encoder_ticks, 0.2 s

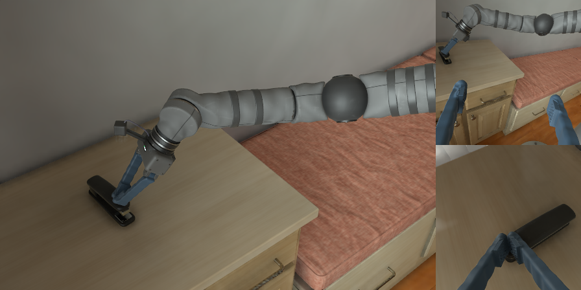R joints 67 3 -54 41 -142 64 -27, 810 8 894, 50 38 -78, 61 -79 0, 0. L joints -13 38 42 135 -99 105 -73, 337 273 1078, 35 -87 -35, -93 -37 -1, 124. Camera 345 633 1668, 27 -72 -64, -94 -33 -2
2813,2077,1431,2513,434,2771,1742,0,1902,2484,2523,3579,922,3245,1219,124

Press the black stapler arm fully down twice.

2788,2067,1434,2482,442,2733,1732,1,1904,2485,2520,3577,921,3244,1219,124
